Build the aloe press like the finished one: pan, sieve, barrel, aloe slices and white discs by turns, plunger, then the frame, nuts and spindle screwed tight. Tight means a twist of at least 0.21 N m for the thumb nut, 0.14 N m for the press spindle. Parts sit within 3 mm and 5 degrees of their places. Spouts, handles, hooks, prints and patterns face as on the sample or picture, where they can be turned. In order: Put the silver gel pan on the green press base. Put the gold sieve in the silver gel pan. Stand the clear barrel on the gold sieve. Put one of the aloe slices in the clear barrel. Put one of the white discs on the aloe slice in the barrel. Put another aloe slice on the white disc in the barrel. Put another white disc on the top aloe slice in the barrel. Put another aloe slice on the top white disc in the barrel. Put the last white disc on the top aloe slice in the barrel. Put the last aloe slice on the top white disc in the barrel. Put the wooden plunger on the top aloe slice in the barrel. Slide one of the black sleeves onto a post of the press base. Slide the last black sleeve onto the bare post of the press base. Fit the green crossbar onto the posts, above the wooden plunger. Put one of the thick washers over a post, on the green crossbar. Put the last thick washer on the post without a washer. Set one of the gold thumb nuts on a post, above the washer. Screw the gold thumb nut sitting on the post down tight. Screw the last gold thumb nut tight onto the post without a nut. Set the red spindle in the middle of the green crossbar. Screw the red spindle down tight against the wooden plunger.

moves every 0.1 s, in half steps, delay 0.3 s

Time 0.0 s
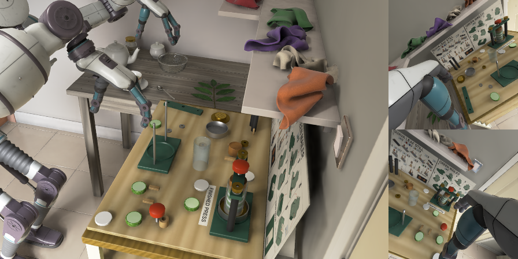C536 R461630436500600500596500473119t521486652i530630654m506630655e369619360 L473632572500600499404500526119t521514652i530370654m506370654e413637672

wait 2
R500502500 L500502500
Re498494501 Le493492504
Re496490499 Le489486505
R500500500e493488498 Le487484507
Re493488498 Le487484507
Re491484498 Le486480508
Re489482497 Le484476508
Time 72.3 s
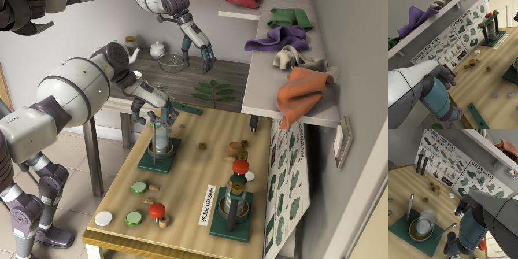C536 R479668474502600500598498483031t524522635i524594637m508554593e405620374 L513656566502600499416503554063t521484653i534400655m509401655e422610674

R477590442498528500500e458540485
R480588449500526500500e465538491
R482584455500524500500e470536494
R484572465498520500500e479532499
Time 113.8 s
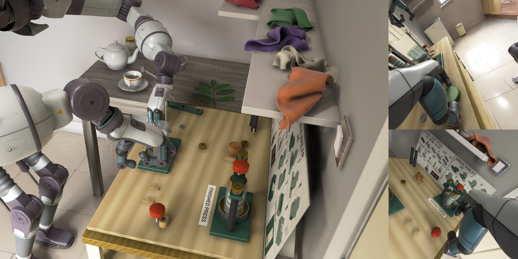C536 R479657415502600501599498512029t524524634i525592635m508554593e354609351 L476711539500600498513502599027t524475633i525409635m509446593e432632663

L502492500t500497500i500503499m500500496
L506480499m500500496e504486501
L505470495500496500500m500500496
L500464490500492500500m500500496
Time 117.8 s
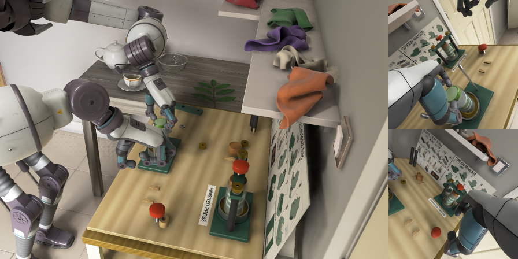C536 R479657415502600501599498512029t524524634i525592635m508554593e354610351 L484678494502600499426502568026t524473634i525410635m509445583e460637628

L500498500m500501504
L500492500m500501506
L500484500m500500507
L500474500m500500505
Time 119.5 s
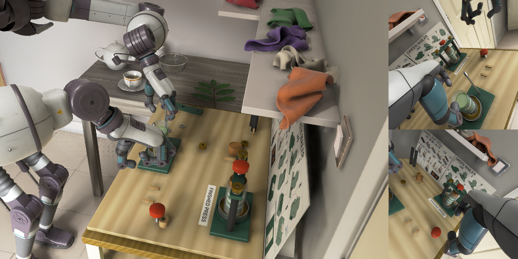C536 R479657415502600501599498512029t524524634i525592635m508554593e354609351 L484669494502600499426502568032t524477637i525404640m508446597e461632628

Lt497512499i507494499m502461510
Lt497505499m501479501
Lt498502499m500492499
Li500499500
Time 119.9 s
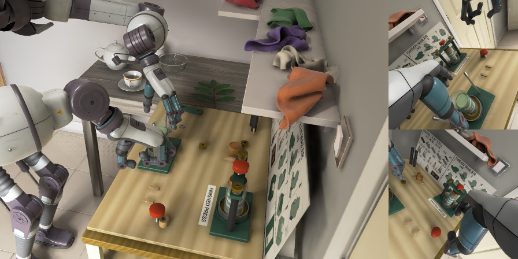C536 R479657415502600501599498512029t524524634i525592635m508554593e354609351 L484669494502600499426502568113t524510653i531373654m508382655e461632627

L504500499t500497501i500505501m500501500
L517496494500498500500t500493502i500509501m500505500
L538494485t500491501i500511500m500509500
L565496479500496500500t500490500i500509500m500510500
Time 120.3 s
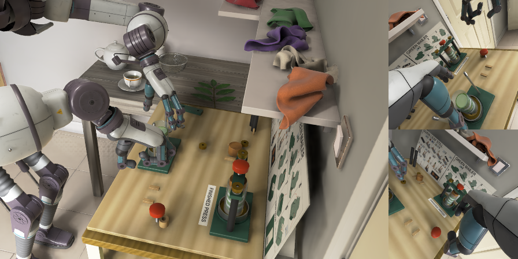C536 R479657415502600501599498512029t524524634i525592635m508554593e354609351 L484669494502600499426502568119t521514652i534370654m509370654e461632627

L587502478500494500500t500490500i500509500m500511500e516496470
L599512484500492498500t500490500i500510500m500510500e514496472
L603522493500492498500t500490500i500511500m500510500e509502477
L601534502500494498500t500489500i500511500m500510500e504510483
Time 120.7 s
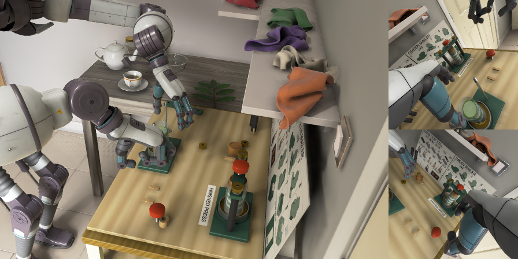C536 R479657415502600501599497512029t524524634i525592635m508554593e354609351 L494668491501600499425502566099t522501653i534384655m509381655e463632624

L599540511500494498500t500490500i500505500m500511500e501514487
L594550518500492498500t500498500i500504500m500505500e500516492
L593552522498492498500t500498500m500505500e500516492
L592554524498492498500t500501500i500501500m500501500e498518490
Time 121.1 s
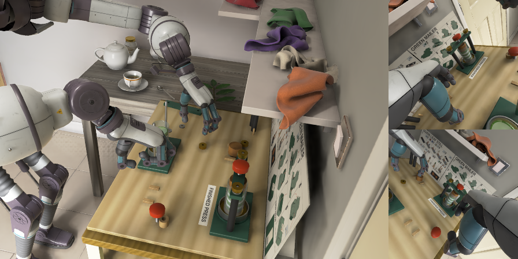C536 R479657415502600501599497512029t524524634i525592635m508554593e354609351 L516673489501600499422502562072t522488654i534398655m509394655e466632618

L589554529500492498500t500496500i500502500m500502500e497518488
L581554531500494498500t500500499i500501500e500516490
L573552531500494498500e500516490
L554538523t500499500e500512492
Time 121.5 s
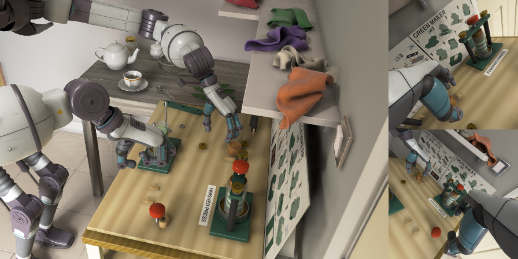C536 R479657415503600501599497512029t524524634i525592635m508554593e354609351 L537684494501600499418502557066t522486654i534400655m509400655e466635615

L536522514499496496500
L516512509
hold
hold
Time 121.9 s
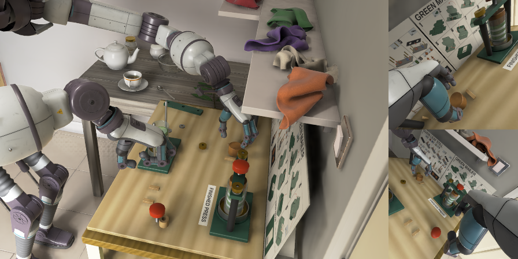C536 R480657415502600501599498512029t524524634i525592635m508554593e354609351 L551694499501600499416502554064t522485653i534401655m509400655e466638613

hold
L500512502
L500522502500500502500
L498528500
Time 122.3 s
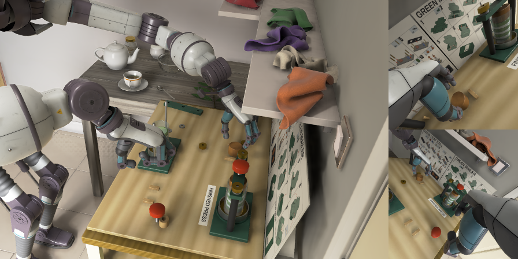C536 R479657415502600501599497512029t524524634i525592635m508554593e354609351 L552694500502600499416503554062t522483653i534401655m509400655e466639613

L500526500
L500522500
L500514500
L500508500
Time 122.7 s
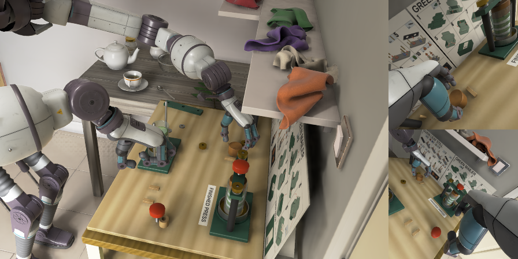C536 R479657415502600501599498512029t524524634i525592635m508554593e354609351 L552699500502600499416502554062t522483653i534401655m509400655e466640612

hold
hold
hold
Lt500497500i500504500m500504500
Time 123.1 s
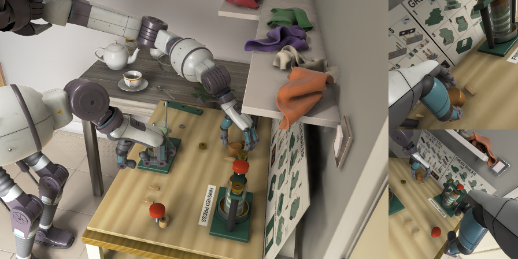C536 R479657415502600501599498512029t524524634i525592635m508554593e354609351 L552702500502600499416502554062t522483653i534401655m509400655e465642612

Lt500495500i500505500m500505500
Li500505500m500505500
Lt499496500i500505500m500505500
Lt499496500i500505500m500505500
Lt500496500i500505500m500505500
Lt500496500i500505500m500505500
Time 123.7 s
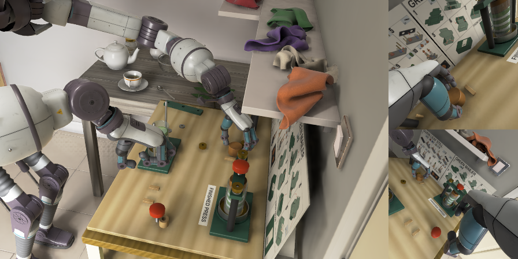C536 R479657415502600501599498512029t524524634i525592635m508554593e354609351 L552702500502600499416502554054t522479653i534406655m509405655e465642612

Lt500496500i500505500m500505500
Lt500501500i500500499m500505500
Lt500495499i500502499m500501499
Lt501490498i500504499m500502498
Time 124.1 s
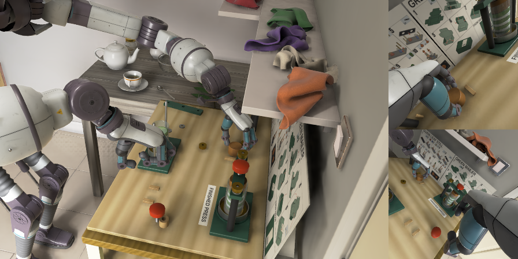C536 R479657415502600501599498512029t524524634i525592635m508554593e354609351 L552702500502600499416502554044t521476653i534411655m509411655e465642612

Lt501486497i499506499m500504498
L500492498t501488498
L499478494i499507499m500506499
L492464492
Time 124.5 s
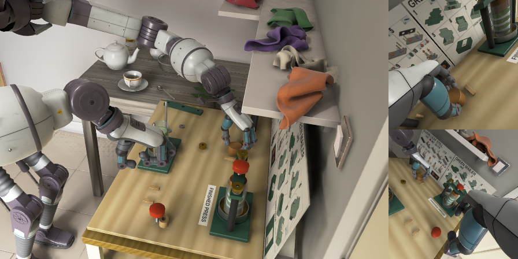C536 R479657415502600501599498512029t524524634i525592635m508554593e354610351 L552702500502600499416502554042t521475653i534412654m509413654e465642612

L480458492e504480507
L462450494e500476518
L439440493500498500500e497478525
L422436491500496500500e496482528
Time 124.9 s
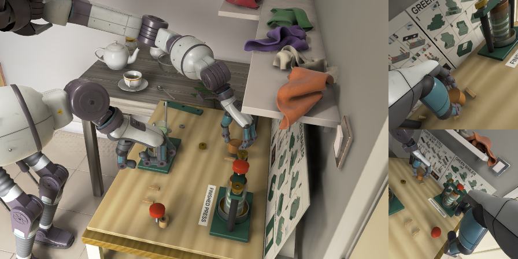C536 R479657415502600501599498512029t524524634i525592635m508554593e354609351 L551697499502600499416502554041t521474653i534413654m509413655e466641612

L414434493500496502500e496480526
L410436492500496502500e495480524
L408440492e498480517
L406446490500498502500e499484513
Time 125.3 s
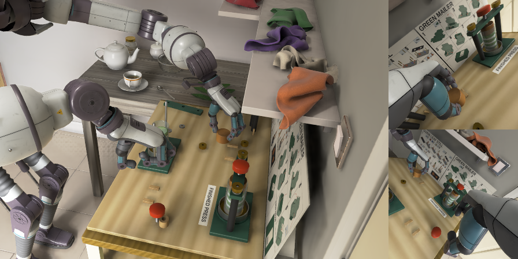C536 R479657415502600501599498512029t524524634i525592635m508554593e354609351 L537684498503600498415503552041t521474653i534413655m509413655e465636617

L404448491500496502500e500484508
L402454491e503486503
L398462492502498502500e504490499
L397474490502496502500e505496495
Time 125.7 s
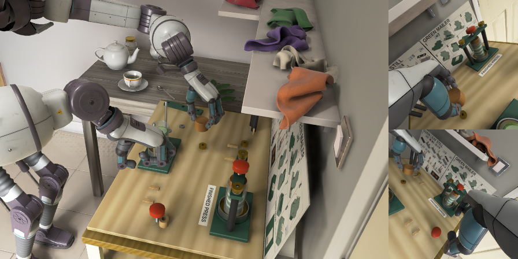C536 R479657415502600501599498512029t524524634i525592635m508554593e354609351 L516671496502600498413503550041t521474653i534413655m509413655e464633622

L402486491500496502500e504500491
L417502494
L442510497
L467512497
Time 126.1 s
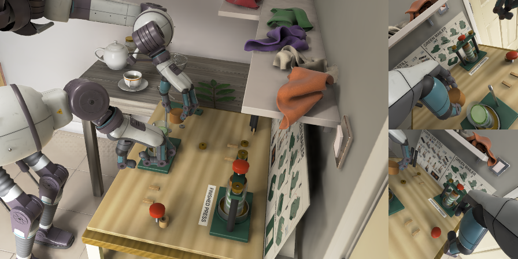C536 R479657415502600501599497512029t524524634i525592635m508554593e354609351 L497664494503600499412503548041t521474653i534413655m509413655e465630622

L485508499500498502500
L498502500500498502500
hold
hold
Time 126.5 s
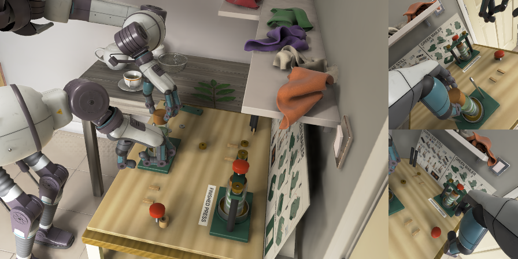C536 R479657415502600501599498512029t524524634i525592635m508554593e354609351 L483665494502600499412503547041t521474653i534413655m509413655e465633621

L500502498
L500506498
L502510498
L502510498
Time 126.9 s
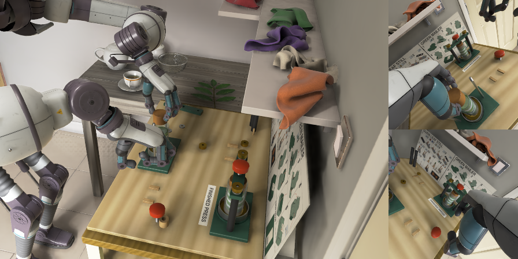C536 R479657415502600501599498512029t524524634i525592635m508554593e354609351 L483666494501600499411502546041t521474653i534413655m509413655e465633621

L500510500
L500510500
L500510500
L500512500
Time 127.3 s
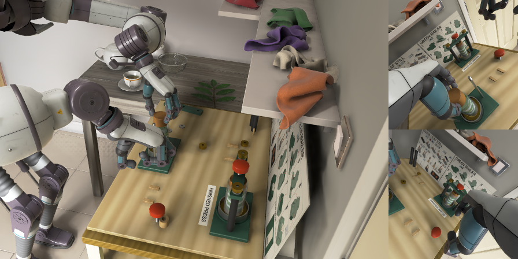C536 R479657415502600501599498512029t524524634i525592635m508554593e354609351 L484668493501600499411502546041t521474653i534413655m509413655e464634621

L500512500
L500510500
L500508500
L500510500
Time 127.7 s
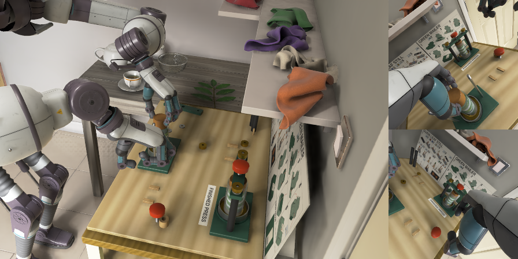C536 R479657415502600501599498512029t524524634i525592635m508554593e354609351 L484670493501600499411502546041t521474653i534413655m509413655e464635621

L500510500
L500510500
L500508500
hold
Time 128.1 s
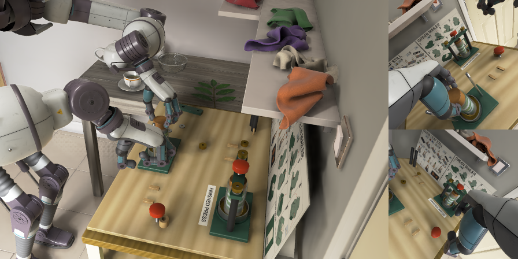C536 R479657415502600501599498512029t524524634i525592635m508554593e354609351 L484672493501600499411502546041t521474653i534413655m509413655e463637621

hold
L498502500t501491499i499505499m500504498
Lt500497500i500502500m500501500e502492500
Lt500501500i500499500m500499500
hold
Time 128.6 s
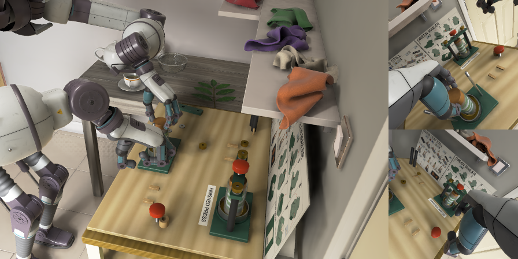C536 R479657415502600501599498512029t524524634i525592635m508554593e354609351 L484673493502600499411502546041t521474653i534413655m509413654e463637621

Li500499500m500499500
Lt500500499i500499500m500498501
Lt500502500i500497500m500496501
Lt500507500i500492500m500490500
Lt500510500i500490500m500485500
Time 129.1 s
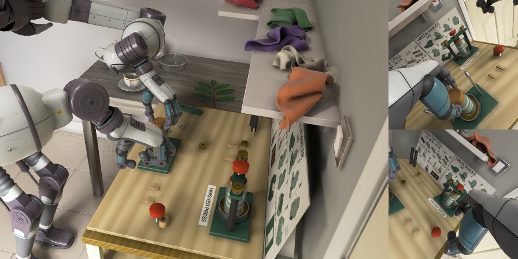C536 R479657415502600501599498512029t524524634i525592635m508554593e354609351 L483674493502600499411502546045t521477653i534411655m509412654e463636621

Lt500507500i500491500m500484500
Lt500503500m500494500
Lm500501500
L500500500
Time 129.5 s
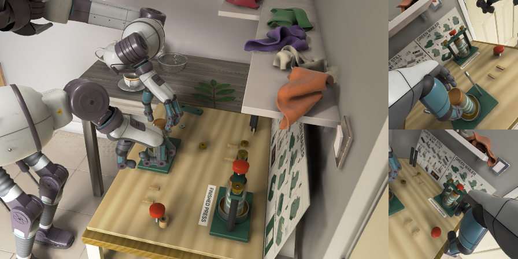C536 R479657415502600501599498512029t524524634i525592635m508554593e354609351 L483674493502600499411502546059t521483653i534404655m509403654e463636621

L500508500
L498518500
L498524500
L500522500
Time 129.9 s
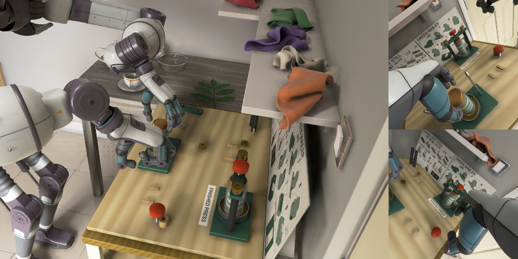C536 R479657415502600501599498512029t524524634i525592635m508554593e354609351 L483674493501600499411502546067t521486653i534399655m509398654e463636621

L500514500
hold
hold
hold
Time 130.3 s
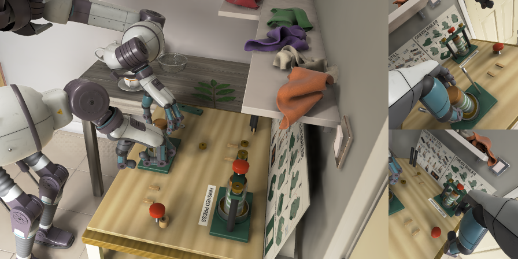C536 R479657415502600501599498512029t524524634i525592635m508554593e354609351 L483678493501600499411502546067t521486653i534399655m509398654e462639622

Lt500496500i500504500m500503500
Lt500494500i500505500m500505500
Li500505500m500505500
Lt500496500i500505500m500505500
Lt500496500i500505500m500505500
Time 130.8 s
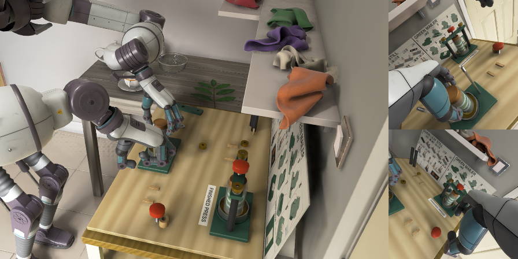C536 R479657415502600501599498512029t524524634i525592635m508554593e354609351 L483679493501600499411502546063t521484653i534401655m509400654e462639622

Li500501500m500505500
Lt500499500i499501500m500501500
Lt501493499i499504499m500502499
Lt501487498i499507499m500505498
Lt501486498m500506498
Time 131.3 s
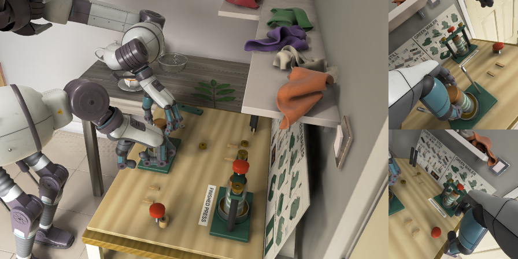C536 R479657415502600501599498512029t524524634i525592635m508554593e354609351 L483679493501600499411502546054t521480653i534406655m509405655e462639622

L500498500t501486498i500508499m500507498
Lm500507499
L500496500i499508499
L498498502
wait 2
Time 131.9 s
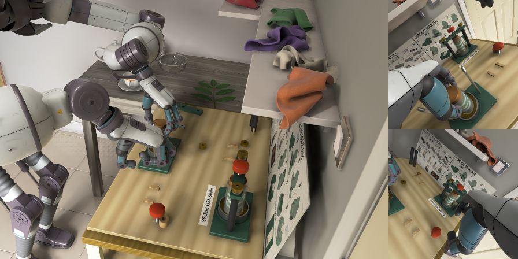C536 R479657415502600501599498512029t524524634i525592635m508554593e354609351 L483678493501600499411502546052t521478653i534407655m509406654e462639622

hold
L500502500
hold
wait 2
L500498500
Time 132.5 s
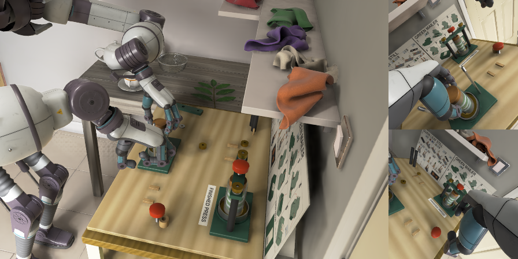C536 R479657415502600501599498512029t524524634i525592635m508554593e354609351 L483678493501600499411502546052t521478653i534407655m509407654e462639622

L500496500
hold
L502498500
L502502500
hold
